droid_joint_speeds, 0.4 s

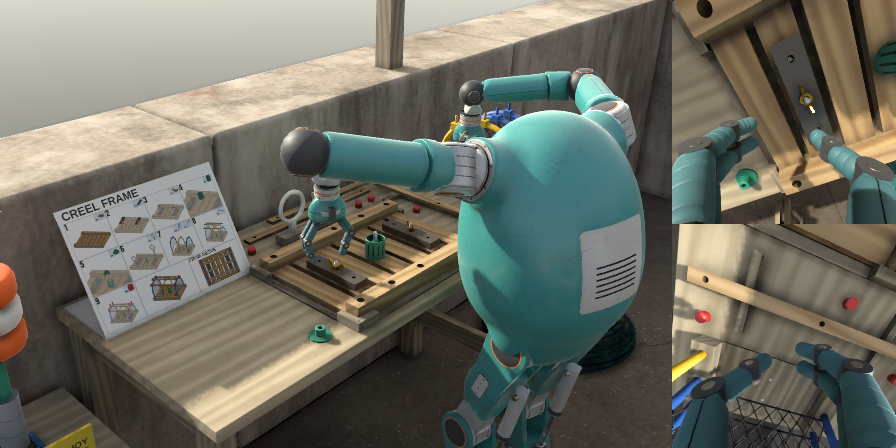R joints 86 61 -74 100 91 -84 19, 475 -202 125, 0 0 -100, 79 62 0, 26, tips 0 -22 145, 12 21 146, -12 21 147. L joints 75 106 -83 133 -89 66 -57, 295 376 104, 0 -1 -100, -20 -98 1, 57, tips 0 37 145, 12 -37 147, -12 -36 147. Torso joints 477. Base. Camera -1063 1175 955, 77 -46 -44, -52 -85 0

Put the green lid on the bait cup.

[0.00, 0.00, 0.00, 0.00, 0.00, 0.00, 0.00, 0.80, 0.000, 0.000, 0.000, 0.000, 0.000, 0.000, 0.000, 0.000, 0.000, -0.12, 0.76, -0.51, 0.14, -0.05, -0.47, -0.73, 0.54, 0.000, 0.000, 0.000, 0.000, 0.000, 0.000, 0.000, 0.000, 0.000, 0.000, 0.000, 0.000, 0.000]
